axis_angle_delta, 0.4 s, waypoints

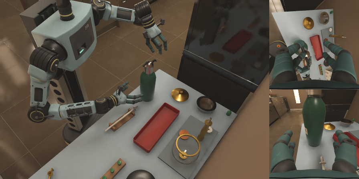R 395 -17 142, 45 86 -24, 88 -47 0, 112, tips 19 -64 131, 19 64 131, -19 64 131, -19 -64 131. L 485 128 369, 46 -8 -88, 75 -50 43, 48, tips 19 32 131, 19 -32 131, -19 -32 131, -19 32 131. Base. Camera 677 -713 1041, -24 60 -76, 93 36 0

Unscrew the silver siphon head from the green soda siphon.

right position: 0.0 0.0 0.0; gripper: 11.1; thumb: 0.0 0.0 0.0; index: 0.0 0.0 0.1; middle: 0.0 0.0 0.1; ring: 0.0 0.1 0.0
left position: -2.7 -3.1 -2.2; rotation: -0.06 0.69 0.73 31.5; gripper: 4.8; thumb: 0.0 0.1 -0.1; index: 0.0 -0.1 0.0; middle: 0.0 -0.1 0.0; ring: 0.0 0.1 0.0
